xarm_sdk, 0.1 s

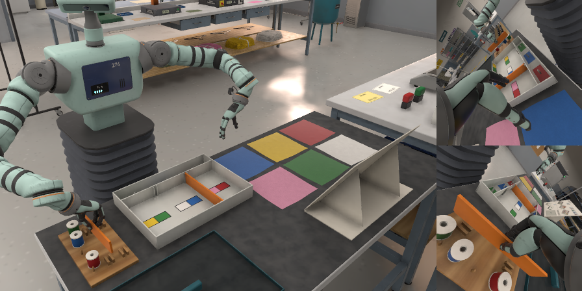R 457 -281 97, 1 0 -100, -1 100 0, 0, tips 13 32 104, 18 44 105, 5 45 105. L 381 337 176, 0 0 -100, -22 98 0, 81, tips 13 10 103, 18 -89 104, 3 -89 105. Base. Camera 1342 -539 856, -66 56 -50, 65 76 0
right.set_servo_cartesian([456.6, -280.8, 96.7, -179.9, 0.4, -179.4])
right.set_gripper_position(0)
right.move_thumb(13.1, 31.7, 103.8)
right.move_index(18.3, 43.9, 105.2)
right.move_middle(5.3, 44.8, 104.7)
left.set_servo_cartesian([380.8, 336.6, 176.0, -179.8, 0.1, -167.3])
left.set_gripper_position(850)
left.move_thumb(12.7, 10.3, 103.3)
left.move_index(17.8, -89.0, 104.3)
left.move_middle(3.4, -89.5, 105.3)
base.move(0.0, 0.0, 0.0)

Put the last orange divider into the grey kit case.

right.set_servo_cartesian([456.9, -266.9, 115.4, -180.0, 0.2, -179.3])
right.move_thumb(16.6, 59.2, 89.5)
right.move_index(15.8, 24.9, 95.2)
right.move_middle(4.4, 34.9, 99.0)
base.move(0.0, -0.1, 0.0)
